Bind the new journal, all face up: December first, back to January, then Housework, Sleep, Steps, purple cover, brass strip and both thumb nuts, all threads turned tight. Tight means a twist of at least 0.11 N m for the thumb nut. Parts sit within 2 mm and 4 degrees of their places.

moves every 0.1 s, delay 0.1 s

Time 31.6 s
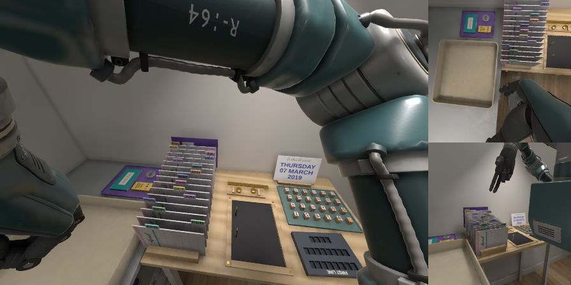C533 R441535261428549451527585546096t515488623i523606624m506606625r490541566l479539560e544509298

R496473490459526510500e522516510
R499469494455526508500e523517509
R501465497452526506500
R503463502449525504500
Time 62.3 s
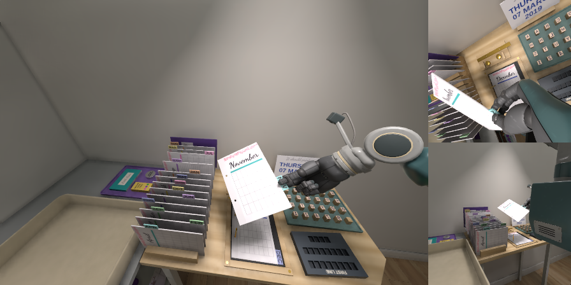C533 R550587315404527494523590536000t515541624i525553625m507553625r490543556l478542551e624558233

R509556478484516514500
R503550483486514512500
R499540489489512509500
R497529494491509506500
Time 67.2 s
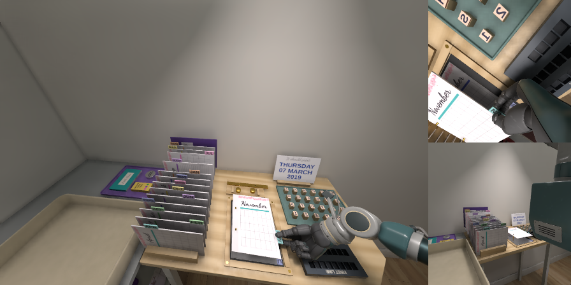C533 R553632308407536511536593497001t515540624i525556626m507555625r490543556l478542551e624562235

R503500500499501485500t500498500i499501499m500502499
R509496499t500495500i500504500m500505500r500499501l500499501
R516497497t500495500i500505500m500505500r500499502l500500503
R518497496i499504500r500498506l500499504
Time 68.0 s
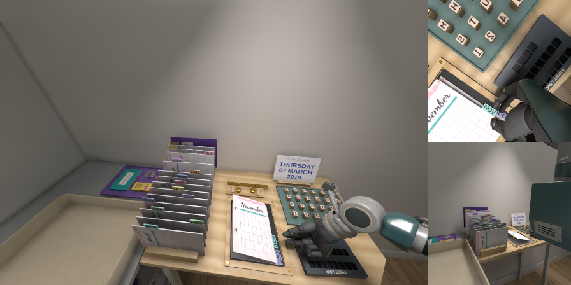C533 R559626308416554508554584499015t515532624i524562625m507562625r490540564l478539557e624559232

R466469510512480487500i500497500m500497500r500500502
R451466515514477485500e494520549
R443465518515477484500t500502499i499500500e488519564
R443464518515478484500t501509497i499497499m499496498r500500498l500500498
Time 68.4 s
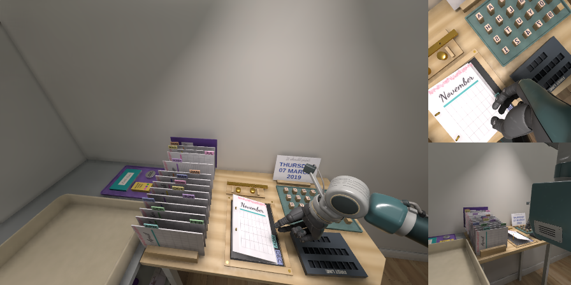C533 R545615312427568497565570529009t515535624i524559625m507559625r490540566l479539560e622566251

R444462516516479484500t500501500i500501500m499500500r501500500l501500500
R445460515517479483500t501506498i500497499m500497499r500500499l501500499
R446459514518478482500t501511496i499494498m500495498r500500497l501500498
R446459513518477481500t502515494i499492498m500493497e451471564
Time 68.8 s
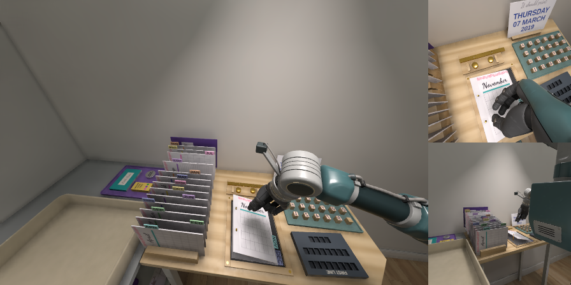C533 R524600319448585496564543564001t516541622i523558624m506556624r490540565l479539559e606567283

R447464511519477480500t501510496i499495499r500500497l501500497e450450551
R447470510520478479500t499490504i501505502m500504503r500500503l500500502e449438539
R445480508520479479500t499489504i501503502m500505503r500500502e442438530
R443490508519479479500r500500502e435447524
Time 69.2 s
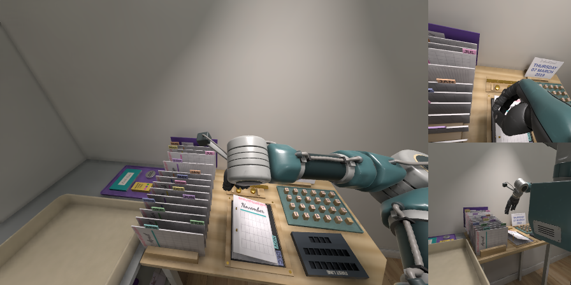C533 R503586324475597508545504589000t516542622i523557625m506555624r490540564l479539558e582543302

R445501506518481479500r500500502l500500501e432458518
R449508505516484482500e433468512
R458511503512488486500e444482508
R469510501508492490500
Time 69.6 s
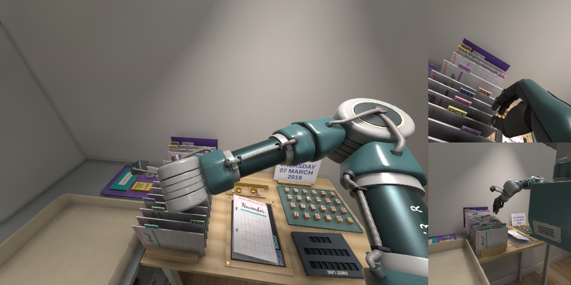C533 R481588329500595530515470594007t515536624i524558626m506558625r490540566l479539559e555529308

R484506500505496494500
R494502499502498498500
hold
hold
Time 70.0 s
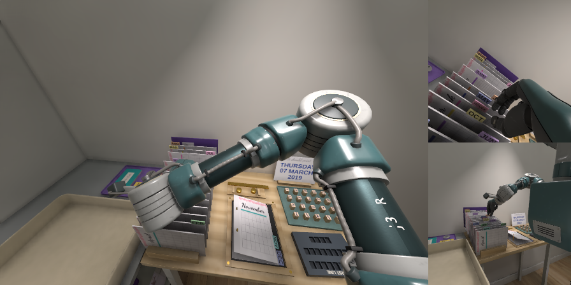C533 R477590329504594534510465593007t515536624i524558626m506558625r490540566l479539559e549529309

hold
hold
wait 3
R510497498498500500500
R523493497495499500500
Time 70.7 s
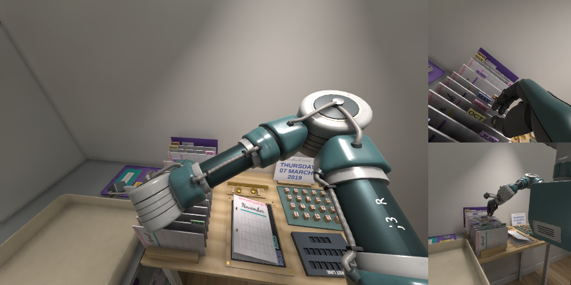C533 R477590329504594534510466594007t515536624i524558626m506558625r490540566l479539559e551529309

R537489496494498500500
R545490496492498500500e557496481
R549498497491497500500
R547510498490496500500
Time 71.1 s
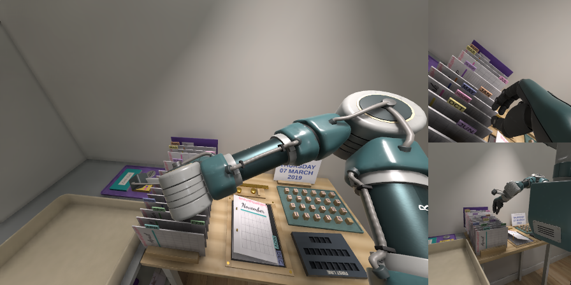C533 R496586327503597523507477597008t515536624i524558626m506558625r490540566l479539559e574528302

R538527499490495500500
R525542499490494500500
R512550498491492500500e522529494
R506551496492492500500e515526497
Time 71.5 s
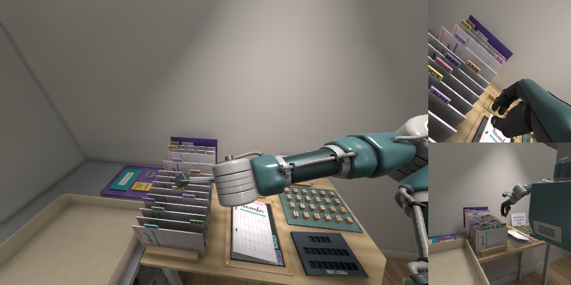C533 R507599327501600510499490600008t515536624i524558626m506558625r490540566l479539559e590539296

R504547493493491500500
R505542492495491500500
R505534494497492500500
R503524496499494500500
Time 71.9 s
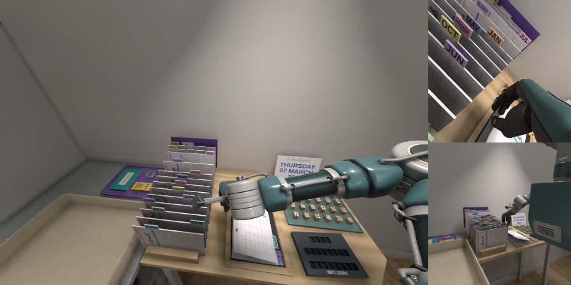C533 R510618324500600501486499599008t515536624i524558626m506558625r490540566l479539559e594550295

R501513498
hold
hold
hold
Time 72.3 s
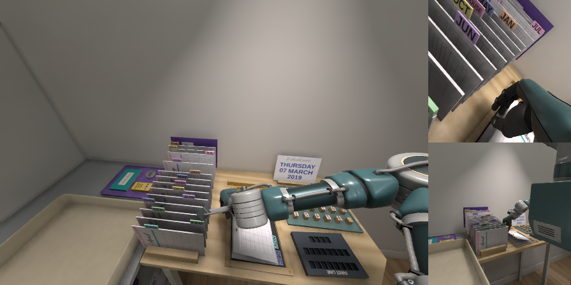C533 R510623323500600500483500598008t515536624i524558626m506558625r490540566l479539559e595552295

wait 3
R500499499
hold
R499499499
hold
hold
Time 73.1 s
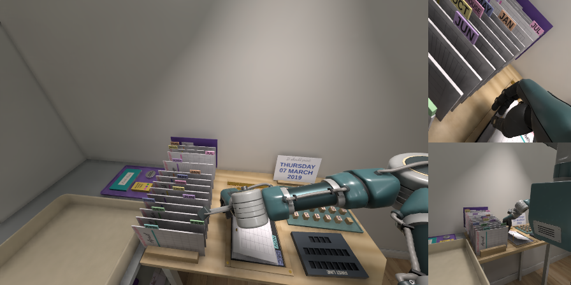C533 R510623323500600500483500598008t515536624i524558626m506558625r490540566l479539559e595552294

R500502499
R501504498
R502505498
R502504497
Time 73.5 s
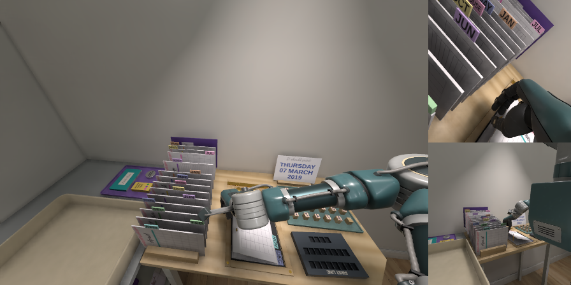C533 R511624323500600500483500598008t515536624i524558626m506558625r490540566l479539559e596553294

R502504497
R502504497e501499498
R501505498e501499499
R501504498e502502498
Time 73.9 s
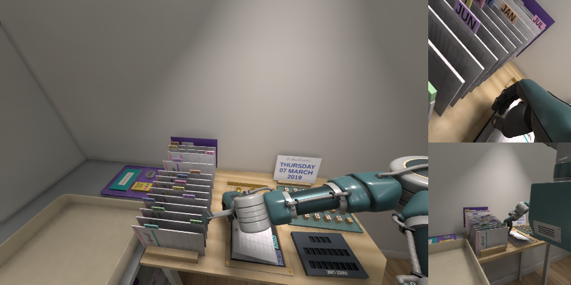C533 R512626322500600500483500598008t515536624i524558626m506558625r490540566l479539559e596553294

R503504498
R504504498
R503503498
R503503499
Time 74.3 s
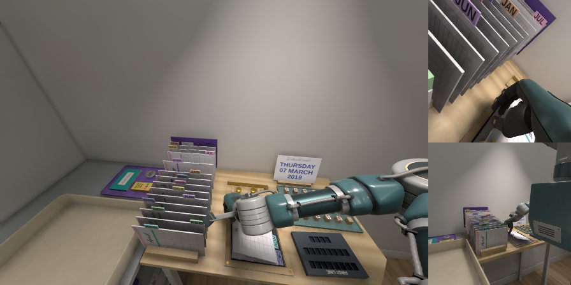C533 R514628322500600500483500598008t515536624i524558626m506558625r490540566l479539559e598554292

R503503499
R503504499
R502505499
R500499499t499499500
